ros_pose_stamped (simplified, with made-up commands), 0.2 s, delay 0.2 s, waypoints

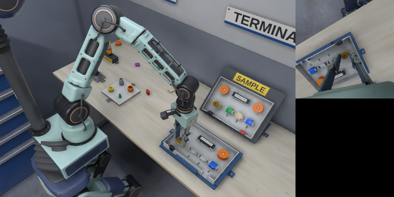R 321 -315 60, 0 1 -100, 21 98 1, 34. Base. Camera -221 -679 905, 50 52 -69, 71 -71 -1
pose: {position: {x: 0.3213, y: -0.3155, z: 0.0596}, orientation: {x: -0.107, y: -0.994, z: -0.003, w: 0.000}}
gripper: {position: 0.0343}
base: {forward: 0.0000, left: 0.0000, turn_left: 0.000}

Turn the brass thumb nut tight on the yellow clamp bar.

pose: {position: {x: 0.3216, y: -0.3172, z: 0.0609}, orientation: {x: 0.128, y: -0.992, z: 0.000, w: -0.002}}
base: {forward: -0.0002, left: -0.0001, turn_left: 0.000}
